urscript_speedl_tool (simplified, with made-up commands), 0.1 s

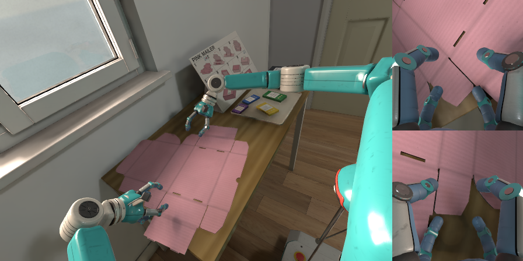R -107 495 631, -58 70 -43, -60 0 80, 66, tips 0 -40 123, 39 0 123, 0 39 123, -39 0 123. L -229 496 317, 43 70 57, 80 0 -60, 66, tips 0 40 123, 39 0 124, 0 -39 123, -39 0 123. Base. Camera 1273, -13 61 78, 98 20 0

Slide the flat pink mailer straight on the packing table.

right: speedl(in_tool([-0.024, -0.061, -0.022, 0.06, 0.00, -0.07]), a=5)
right: rq_move(121)
right: set_thumb([0.000, 0.000, 0.000])
right: set_index([0.000, 0.000, 0.000])
right: set_middle([0.000, 0.000, 0.000])
right: set_ring([0.000, 0.000, 0.000])
left: speedl(in_tool([0.010, 0.018, 0.010, 0.00, 0.00, 0.00]), a=5)
left: rq_move(121)
left: set_thumb([0.000, 0.000, 0.000])
left: set_index([0.000, 0.000, 0.000])
left: set_middle([0.000, 0.000, 0.000])
left: set_ring([0.000, 0.000, 0.000])
set_base([0.000, 0.000, 0.00])
